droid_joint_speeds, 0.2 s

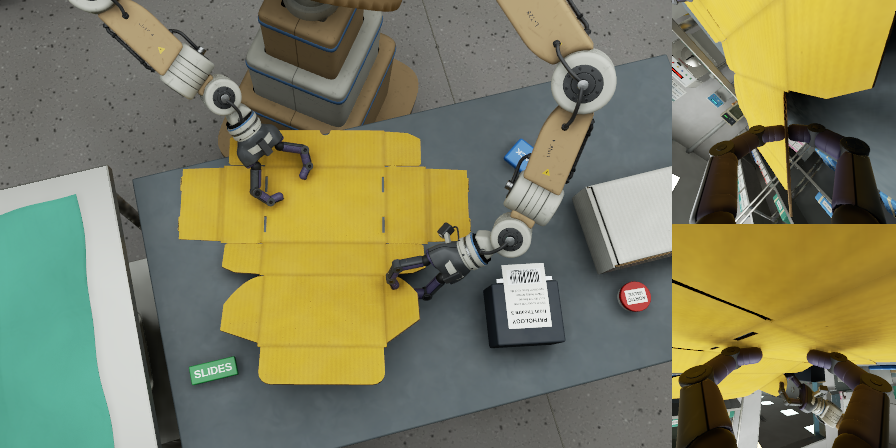R joints 69 0 -113 76 -10 -18 -6, 410 145 6, 30 71 -63, -92 39 0, 46, tips 0 -31 130, 0 32 131. L joints 65 65 -104 69 5 34 37, 522 393 64, 62 -63 -47, 12 67 -73, 0, tips 0 11 129, 0 -5 129. Torso joints 515. Base. Camera 726 375 1280, -22 -10 -97, -40 92 0

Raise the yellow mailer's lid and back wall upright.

[0.00, 0.00, 0.00, 0.00, 0.00, 0.00, 0.00, 0.57, 0.000, 0.000, 0.000, 0.000, 0.000, 0.000, -0.46, 0.21, 0.13, 0.16, 0.96, 0.37, -0.75, 1.00, 0.000, -0.021, -0.013, 0.000, 0.027, -0.023, 0.000, 0.000, 0.000, 0.00]
